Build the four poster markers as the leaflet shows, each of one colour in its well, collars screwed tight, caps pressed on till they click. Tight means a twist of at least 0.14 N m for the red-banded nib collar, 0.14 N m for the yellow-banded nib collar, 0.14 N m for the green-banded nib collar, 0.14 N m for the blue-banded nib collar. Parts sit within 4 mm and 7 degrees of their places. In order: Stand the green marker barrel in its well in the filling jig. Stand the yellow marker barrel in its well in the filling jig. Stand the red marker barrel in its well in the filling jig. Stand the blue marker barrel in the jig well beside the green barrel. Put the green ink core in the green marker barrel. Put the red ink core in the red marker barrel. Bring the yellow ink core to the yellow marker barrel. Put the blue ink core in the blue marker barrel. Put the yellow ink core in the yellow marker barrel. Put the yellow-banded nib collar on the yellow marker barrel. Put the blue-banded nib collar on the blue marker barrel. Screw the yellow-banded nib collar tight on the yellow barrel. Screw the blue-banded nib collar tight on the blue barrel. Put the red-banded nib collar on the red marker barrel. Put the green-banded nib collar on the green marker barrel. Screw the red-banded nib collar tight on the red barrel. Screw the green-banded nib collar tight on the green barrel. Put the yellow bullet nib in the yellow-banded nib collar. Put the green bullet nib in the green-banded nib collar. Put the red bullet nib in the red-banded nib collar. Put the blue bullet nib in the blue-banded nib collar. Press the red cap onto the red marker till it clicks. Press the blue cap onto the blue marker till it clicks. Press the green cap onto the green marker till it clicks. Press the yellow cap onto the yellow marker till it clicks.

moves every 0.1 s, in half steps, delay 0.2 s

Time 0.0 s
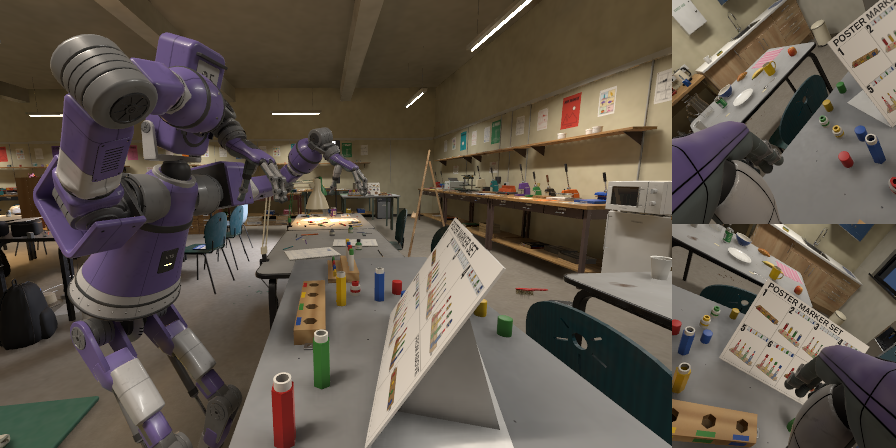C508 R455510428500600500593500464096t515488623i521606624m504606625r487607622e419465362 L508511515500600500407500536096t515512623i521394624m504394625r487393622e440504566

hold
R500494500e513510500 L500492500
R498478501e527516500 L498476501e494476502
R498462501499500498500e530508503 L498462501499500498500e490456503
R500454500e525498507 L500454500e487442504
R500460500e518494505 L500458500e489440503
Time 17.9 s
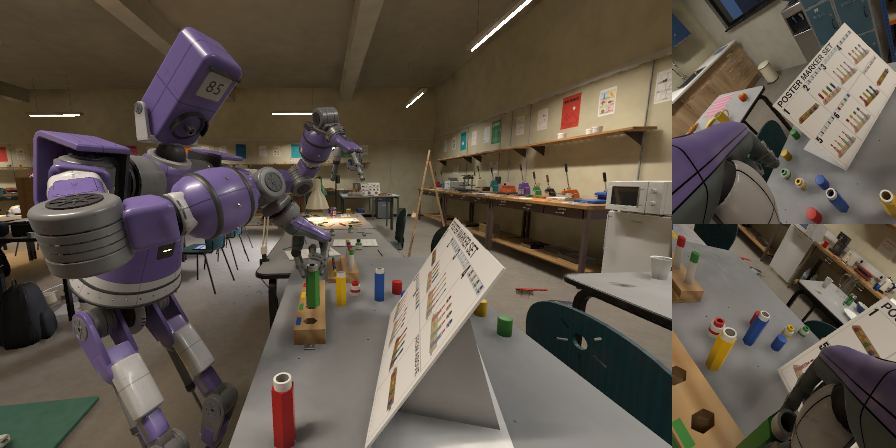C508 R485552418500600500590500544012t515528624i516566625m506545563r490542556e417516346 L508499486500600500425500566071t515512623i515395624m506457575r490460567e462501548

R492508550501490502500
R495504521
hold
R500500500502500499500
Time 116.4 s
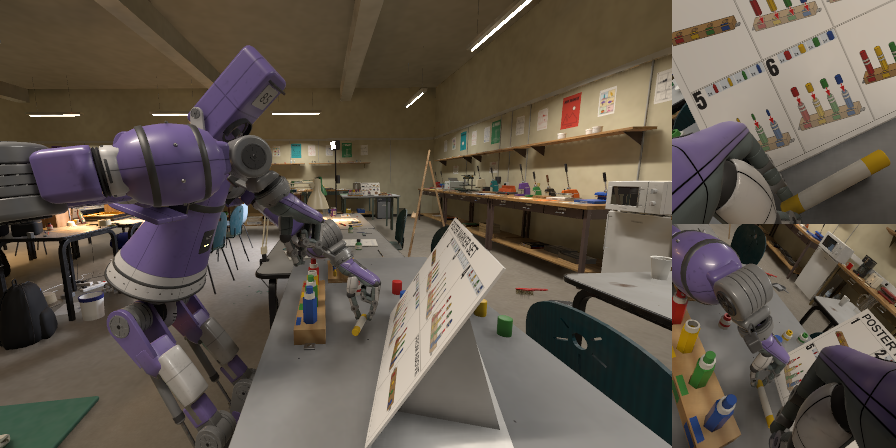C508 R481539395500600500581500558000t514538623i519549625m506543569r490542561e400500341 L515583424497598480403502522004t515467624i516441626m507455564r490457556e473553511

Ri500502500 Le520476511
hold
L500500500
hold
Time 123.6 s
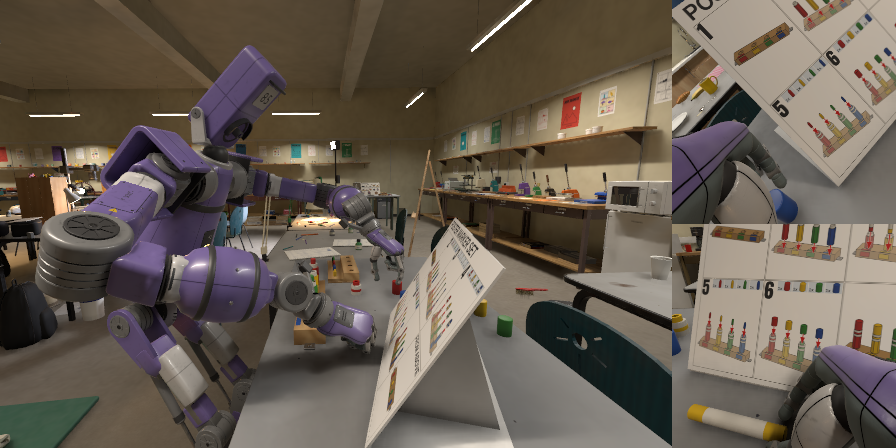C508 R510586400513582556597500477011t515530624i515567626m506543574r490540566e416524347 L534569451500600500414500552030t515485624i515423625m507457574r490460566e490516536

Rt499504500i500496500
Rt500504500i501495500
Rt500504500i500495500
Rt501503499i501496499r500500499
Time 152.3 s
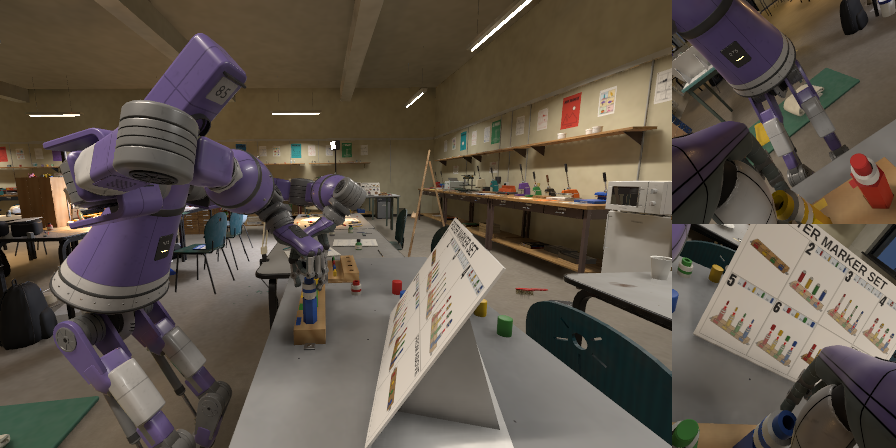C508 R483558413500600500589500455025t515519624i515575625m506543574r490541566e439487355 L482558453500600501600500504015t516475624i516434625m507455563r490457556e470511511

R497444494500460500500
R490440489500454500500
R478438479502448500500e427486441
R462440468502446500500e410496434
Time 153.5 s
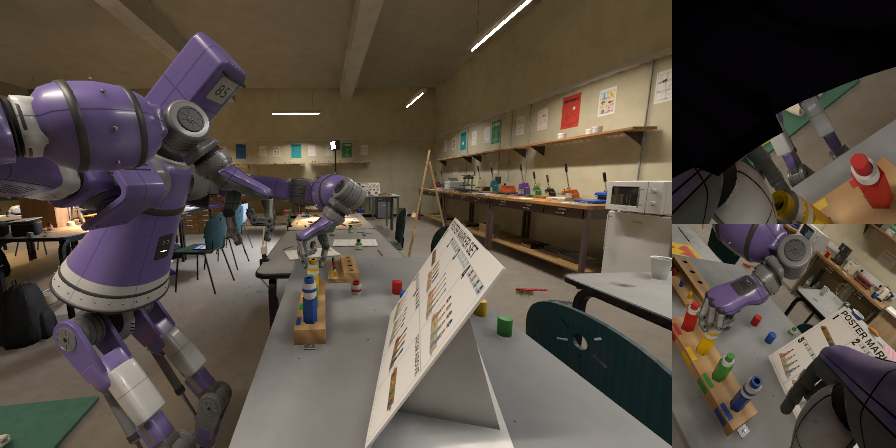C508 R457526390501600500587499550025t515519624i515575625m506543574r490541566e383490325 L482558452500600501600500504015t516475624i516434625m507455563r490457556e470511511

R476496478499490504500
R490498491498496502500
hold
hold
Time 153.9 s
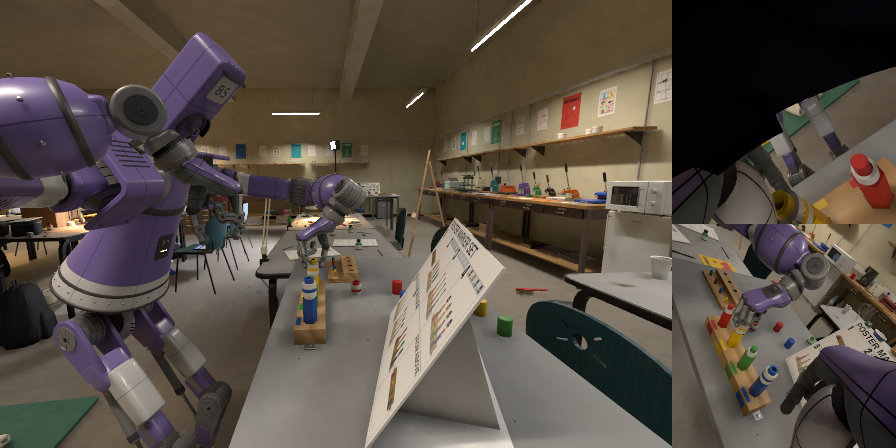C508 R447524382501600501578499562025t515519624i515575625m506543574r490541566e370497325 L482558453500600501600500504015t516475624i516434625m507455563r490457556e470511511

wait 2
R502502498
R501502494
R501502492500502500500
R500502488502504500500
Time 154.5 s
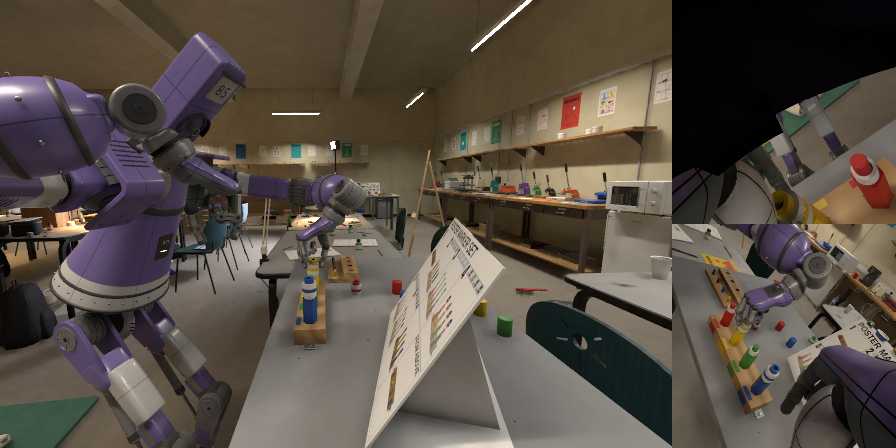C508 R446524381500600500578500562025t515519624i515575625m506543574r490541566e370497325 L482558453500600501600500504015t516475624i516434625m507455563r490457556e470511511

R500504486502506500500
R499506484502504500500
R501506484502504502500e492520501 Le500502500
R501508482504504501500e492526501
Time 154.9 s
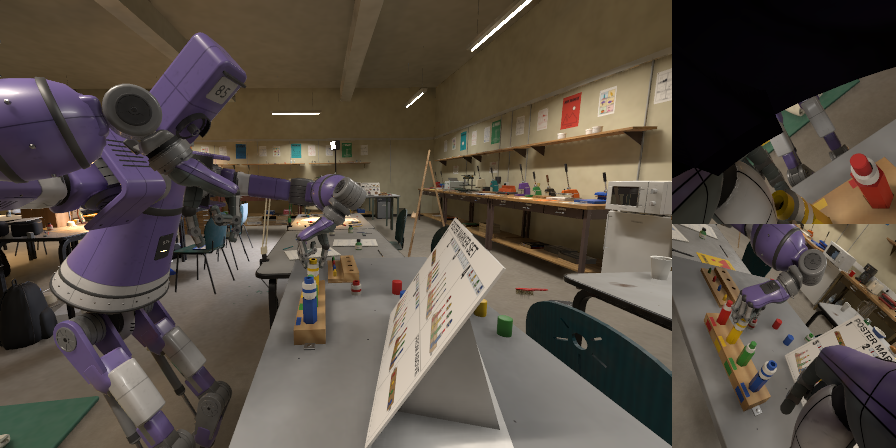C508 R446524379500600501580499560025t515519624i515575625m506543574r490541566e368498325 L482558453500600501600500504015t516475624i516434625m507455563r490457556e470511511

R501508484504504499500e492526501 Le500494502
R502510486506504499500e492530503
R504510487506504499500e494530503
R507514491508502501500e498536502
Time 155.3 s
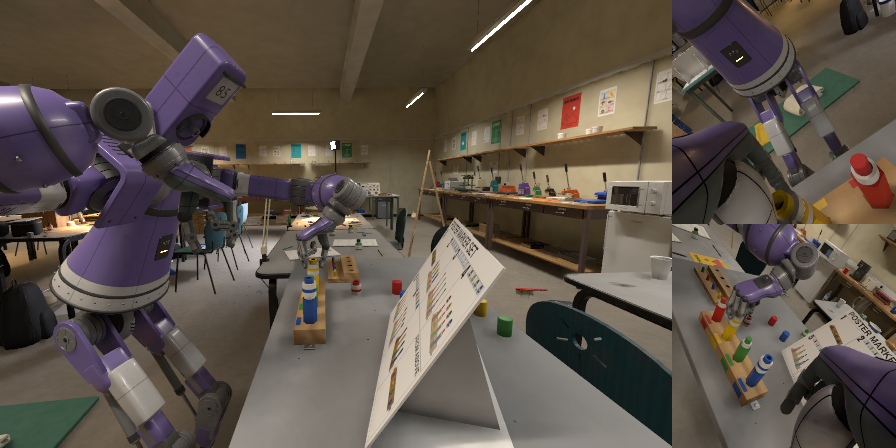C508 R446526375500600504582498558025t515519624i515575625m506543574r490541566e366503325 L482558453500600501600500504015t516475624i516434625m507455563r490457556e470511511

R508516497508500499500e507536505
R510516500508498499500e509540505
R513516506510494498500e515542506 Lt501483495i502515496
R516516513510492498500e525540506
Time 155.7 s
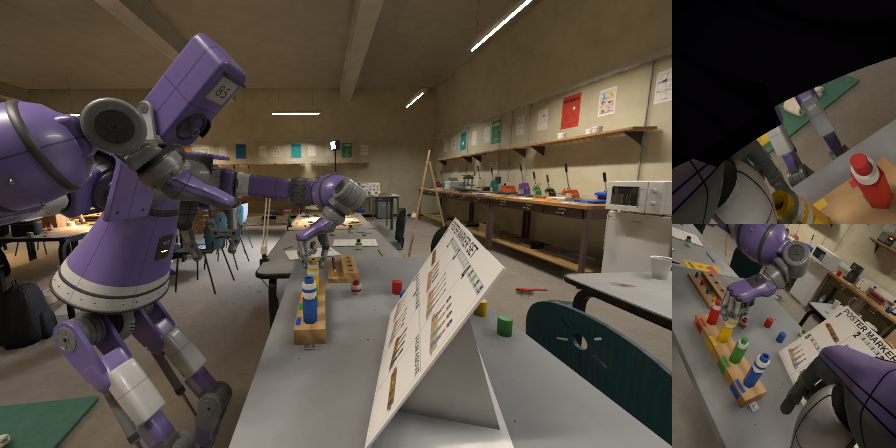C508 R448529374501600510582494556025t515519624i515575625m506543574r490541566e366511326 L482558453500600501600500504015t516475624i516434625m507455563r490457556e470510511

R518516521508490499500e529538505
R521512527506488499500e542538507
R522510535506486499500e546534508
R523510539506482497500e548528508
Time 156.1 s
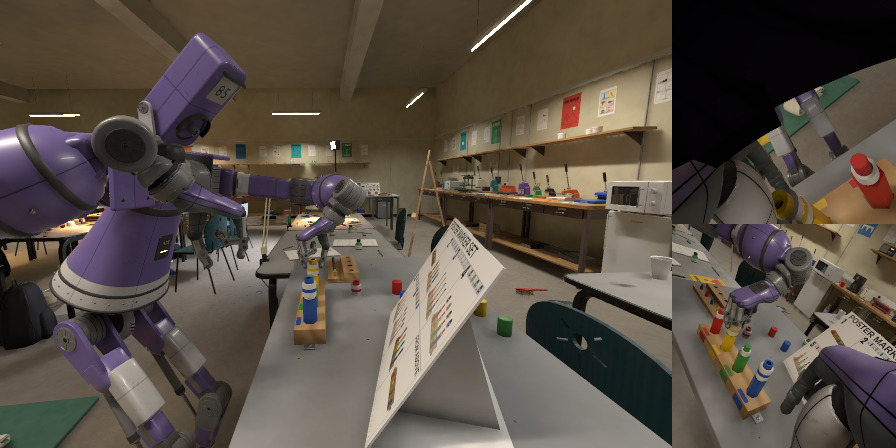C508 R451532377501599516579489560025t515519624i515575625m506543574r490541566e371519327 L482558453500600501600500504015t516474624i515434625m507455563r490457556e470510511

R525508542504480497500e552522508
R524504545502480498500
R524500547497480496500e559510510
R522500545495478497500e558502508
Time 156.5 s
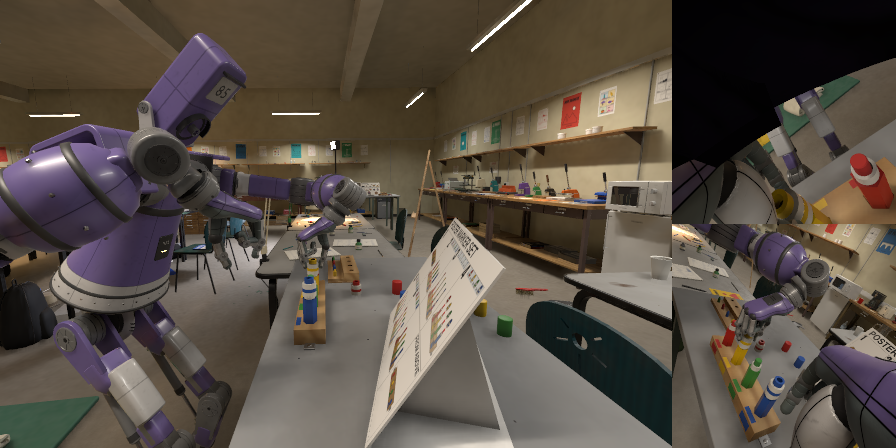C508 R456535385499598520570486570025t515519624i515575625m506543574r490541566e382525329 L482558453500600501600500504015t516474624i515434625m507455563r490457556e470510511

R518500546495478497500e556496509
R516500544493480497500e552492509
R515498538491482497500e550486510
R514496536491482497500e548484510
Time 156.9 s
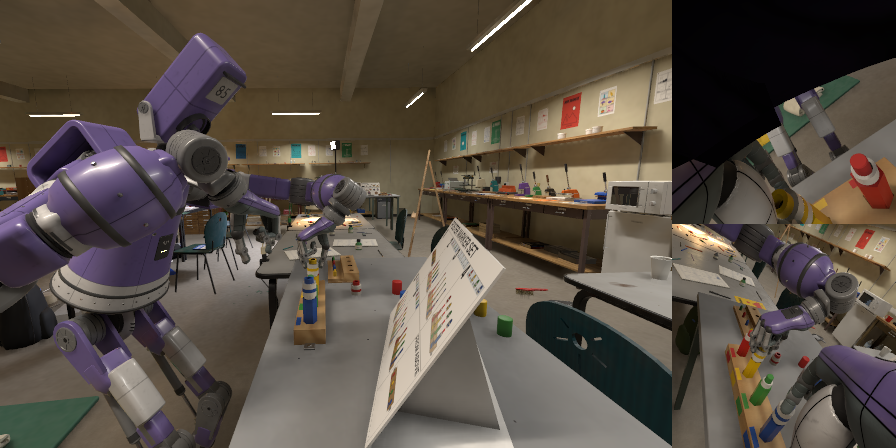C508 R460535395498599517558487581025t515519624i515575625m506543574r490541566e395526331 L482558453500600501600500504015t516474624i515434625m507455563r490457556e470510511

R512498533489484496500e542482509
R509498527489486496500e538480510
R508498523491486497500e532480507
R507498517491488497500e528482508
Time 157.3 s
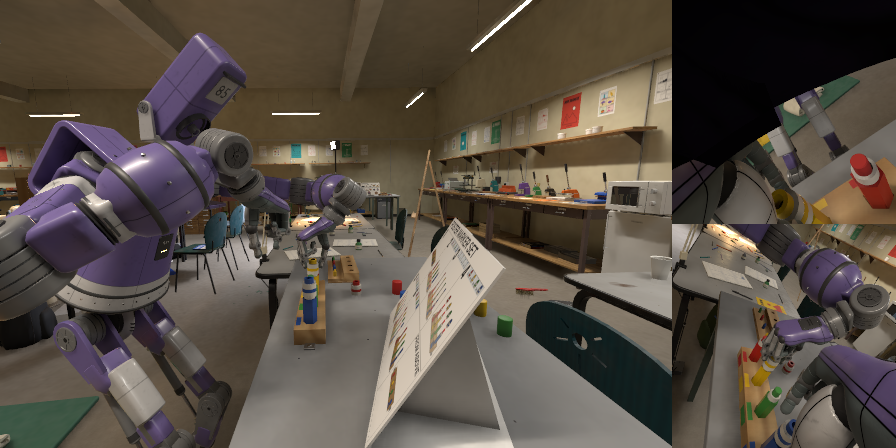C508 R463534402499600509546493588025t515519624i515575625m506543574r490541566e406523334 L482558453500600501600500504015t516474624i515433625m507455563r490457556e470510511

R504498513492492499500e521484505
R502500512494494499500e515488504
R503500508496496499500e511492502
hold
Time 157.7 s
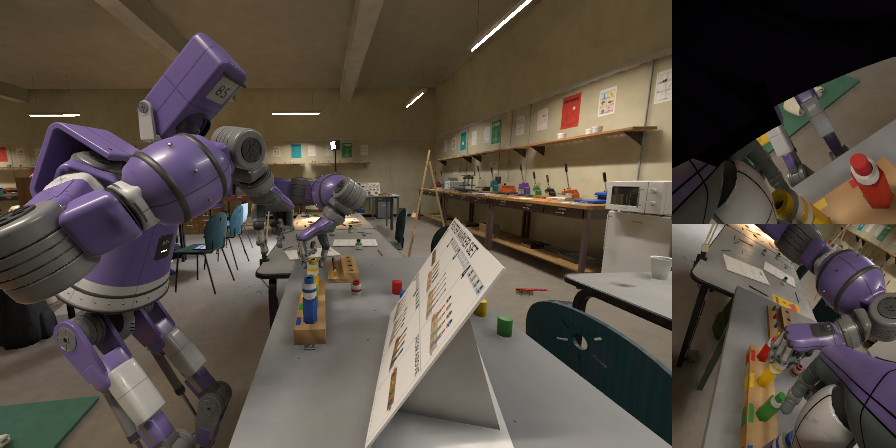C508 R465534406499600502538498592025t515519624i515575625m506543574r490541566e412519335 L482558453500600501600500504015t516474624i515433625m507455563r490457556e470510511

hold
hold
R521512507500516500500t500497500i499503500
R545526515500536500500
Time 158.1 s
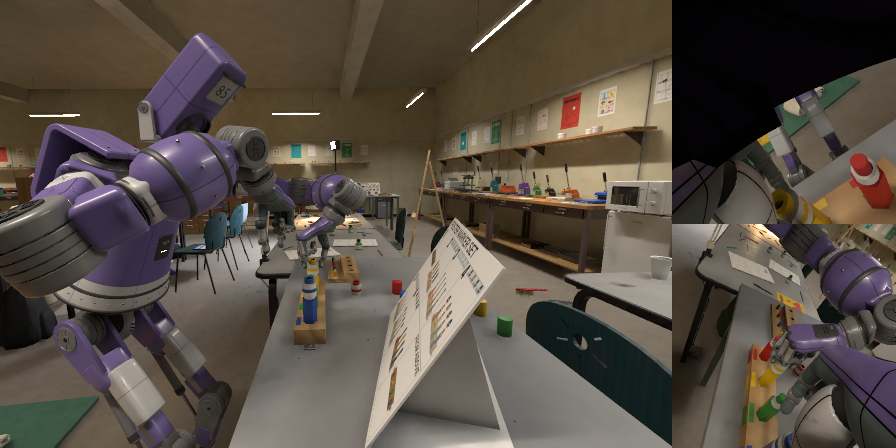C508 R465534407500600500537500593025t515519624i515575625m506543574r490541566e414518335 L482558453500600501600500504015t516474624i515433625m507455563r490457556e470510511

R562542520500552500500i500502500
R571552523500562498500
R558552519500552498500
R541544513502534498500
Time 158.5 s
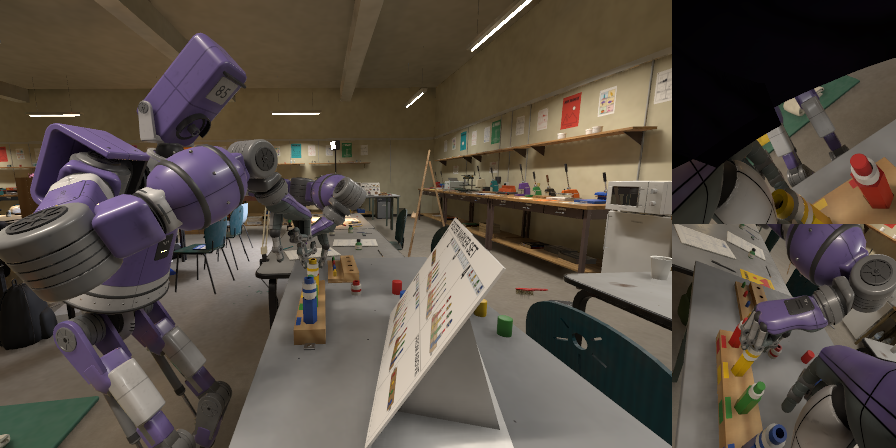C508 R476541410499600500562501578029t515516624i515577625m506543574r490541566e417520338 L482558453500600501600500504015t516474624i515433625m507455563r490457556e470510511

R521526507502516498500
R507510503500506498500
hold
R500500500500500500500
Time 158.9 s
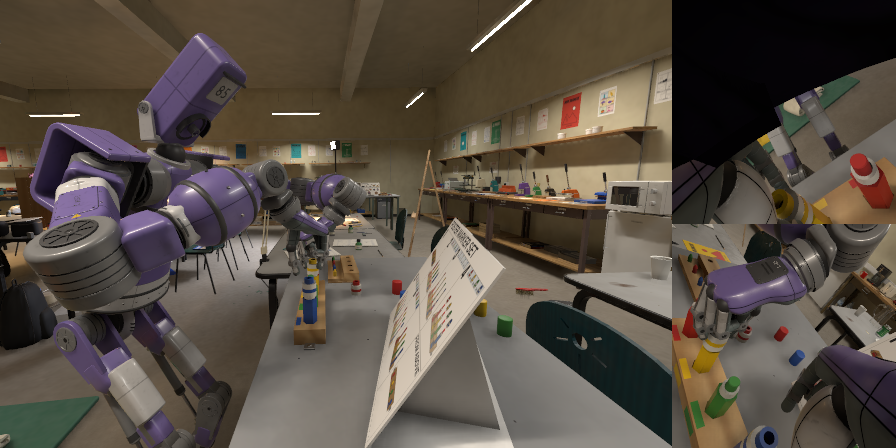C508 R483548413500600500578500563029t515516624i515577625m506543574r490541566e420525342 L482558453500600501600500504015t516474624i515433625m507455563r490457556e470510511

hold
R500502500
R500510500
R500520500
R502530498
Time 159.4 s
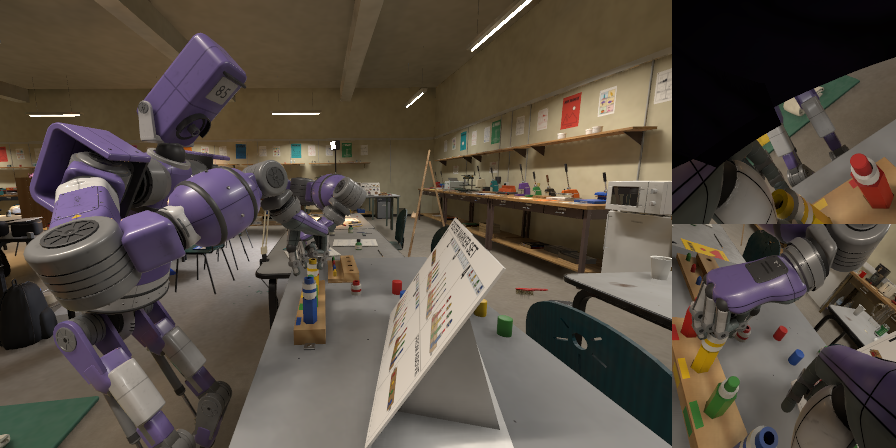C508 R483549413500600500578500563029t515516624i515577625m506543574r490541566e420525342 L482558453500600501600500504015t516474624i515433625m507455563r490457556e470510511

R502536498t501503500i500498500
R500534500t501506500i500495500
R500526500t500505500
R500516500t500504500i500495500
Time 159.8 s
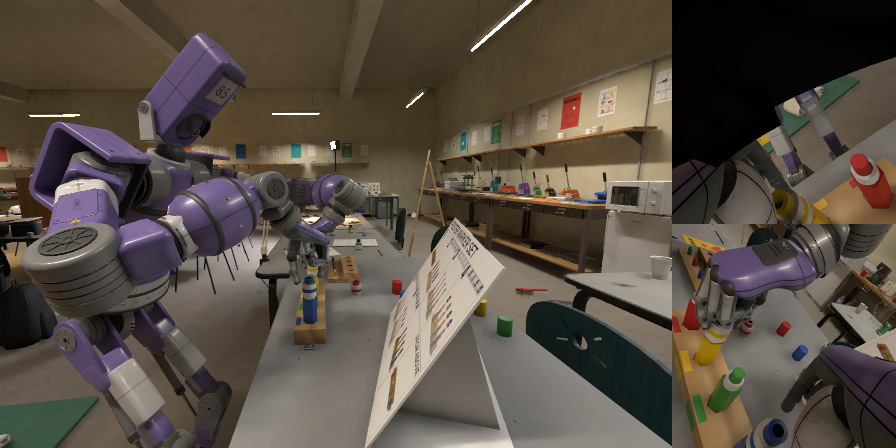C508 R483554413500600500578500563028t515517624i515577625m506543574r490541566e419527342 L482558453500600501600500504015t516474624i515433625m507455563r490457556e470510511

Rt500504500i500496500
Ri500496500
Rt500504500i500495500
Rt500504500i500495500
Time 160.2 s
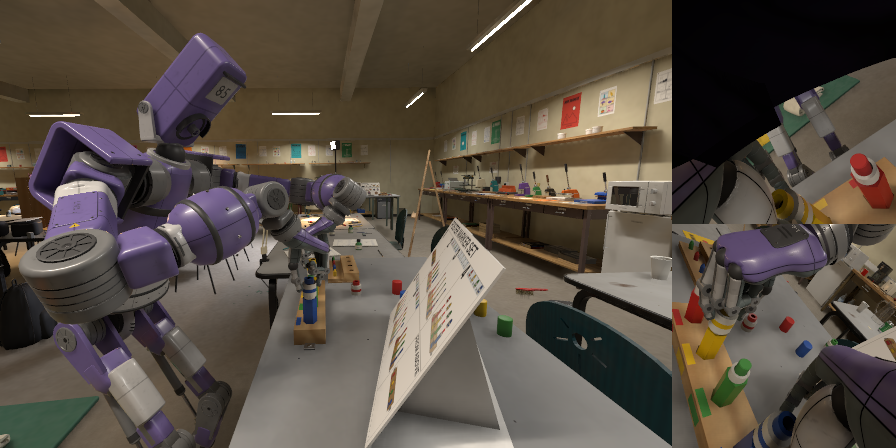C508 R483558413500600500578500563019t515523624i515571625m506543574r490541566e418529342 L482558453500600501600500504015t516474624i515433625m507455563r490457556e470510511

Rt500501500i499500500
Rt500506499i500494499r500500499
Rt501512497i502487497m500500497r500500497
R500500500500506502500t501517495i503482494
R500500500500536502500i502483495m500500497r500500497 L502502498498502498500
R500500500498566500500t501518495i502482495m500500497r500500497 L502502498496504499500
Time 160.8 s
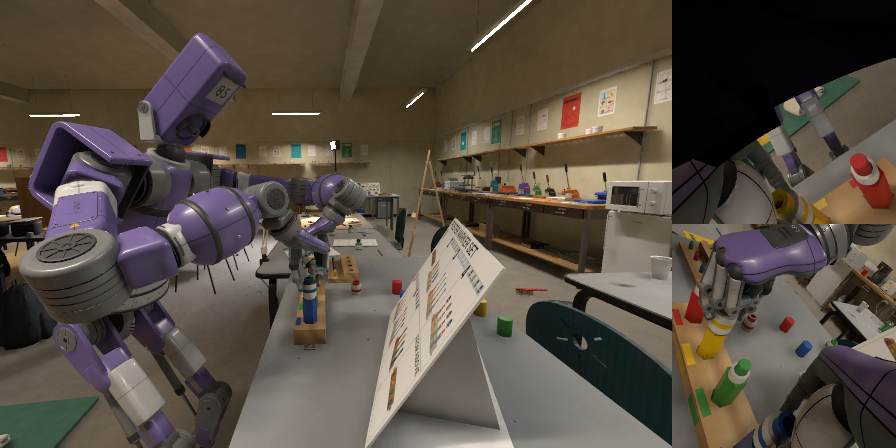C508 R483558413500600500578500563014t515526624i515568626m506543573r490541565e418529342 L482558453500600501600500504015t516474624i515433625m507455563r490457556e470510511

R498500500498580500500i502483495m500500497
R500500500500584500500t503518495m500500497r500501497
R500502500500584500500e542520548
R500500502498584500500m500500497r500501497 Lt499485496i502517495
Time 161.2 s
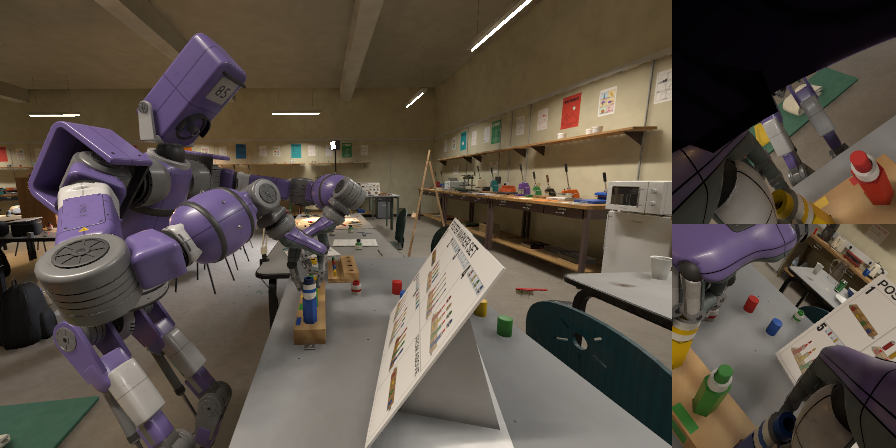C508 R483558412499600500596501526014t514527624i515567625m506543569r490541561e420532345 L482558452500600499600500503015t516474624i515433625m507455563r490457556e470511511

R500500502498576500500
R498500502498568500500m500500497r500501498e550482542
R500500500498552500500e547440514
R502500498498526500500
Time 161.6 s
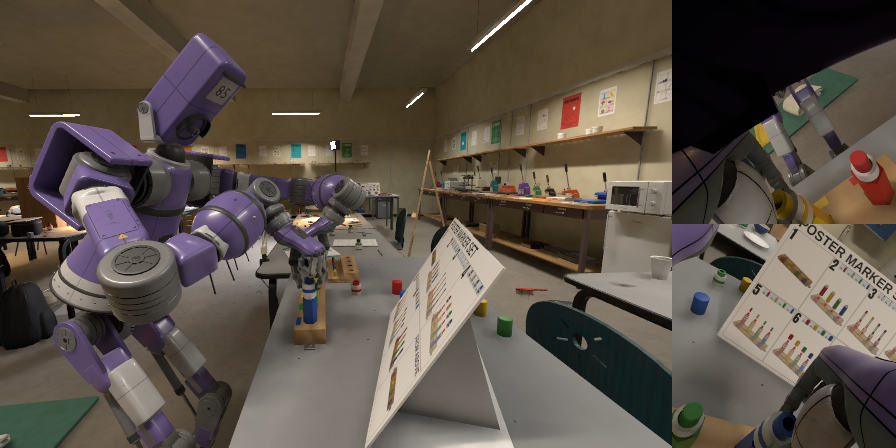C508 R483558413500600501594500466014t514527624i515567625m506543565r490542558e429537357 L482558452500600499600500503015t516474624i515434625m507455563r490457556e470511511

R500500498498508502500m500501499r500501499 L500502498
Re504494499
hold
hold
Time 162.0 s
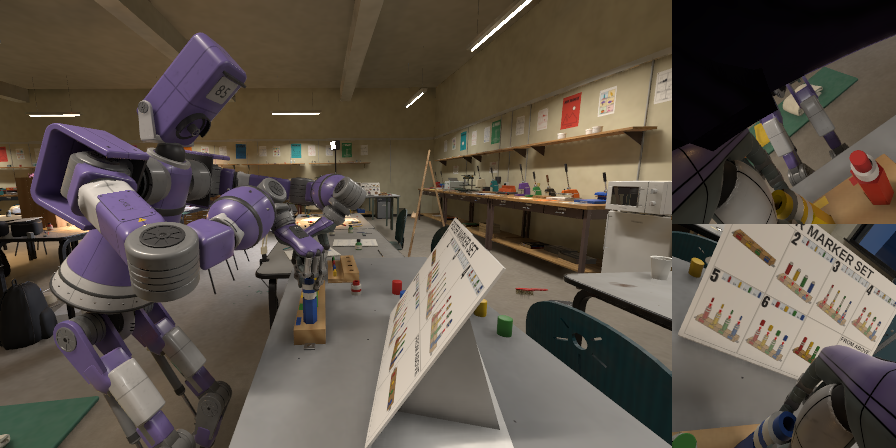C508 R483558412500600500583500444014t515527624i515567625m506544563r490543556e435529359 L482558452500600499600500503015t516474624i515434625m507455563r490457556e470510511

Rt502510498i501490498 Lt500492498i502509498
R500500500500492500500t500501500i500499500e500480488 L502502500500492500500t500499500i500501500
R500500500500456500500t500499500i500501500e480466455 L502502500500456500500t500501500i500499500
R500502500502420500500t500499500i500501500 L500502500500418500500t500501500i500499500
